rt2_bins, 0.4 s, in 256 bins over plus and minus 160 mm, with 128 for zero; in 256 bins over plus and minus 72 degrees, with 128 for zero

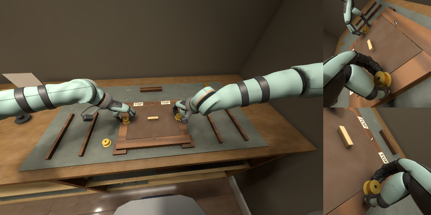R 486 -127 53, -1 -1 -100, 92 38 -1, 32, tips 12 17 104, 20 61 105, 5 62 105. L 486 123 52, 0 2 -100, -17 99 2, 33, tips 13 -17 105, 20 -62 105, 5 -62 105. Base. Camera 181 -8 464, 66 -8 -75, -9 -100 2

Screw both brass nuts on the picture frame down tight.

0 128 127 128 127 128 186 151 128 128 128 128 128 128 128 128 128 128 128 128 128 128 186 151 128 128 128 128 128 128 128 128 128 128 128 128
